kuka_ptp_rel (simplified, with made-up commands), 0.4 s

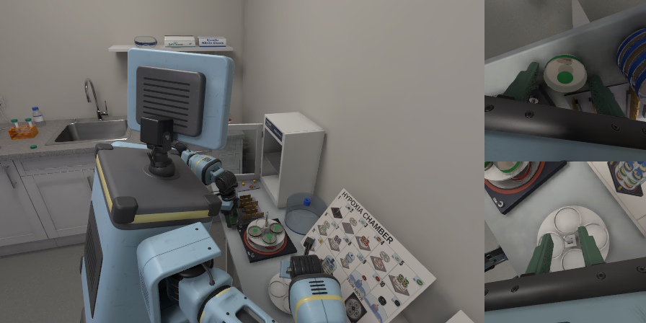R joints 104 79 -101 136 -108 45 12, 395 -239 112, 37 45 -81, 76 -65 -2, 38. L joints 87 51 -90 121 67 -75 23, 403 186 17, 10 -12 -99, 76 65 -1, 74. Torso joints 466. Base. Camera -72 -628 850, 47 74 -49, 85 -53 2

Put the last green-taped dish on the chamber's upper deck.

L: PTP_REL {A1 -0.04, A2 0.06, A3 0.03, A4 -0.02, A5 -0.01, A6 0.04, A7 -0.08}
L: GRIP(51.4)
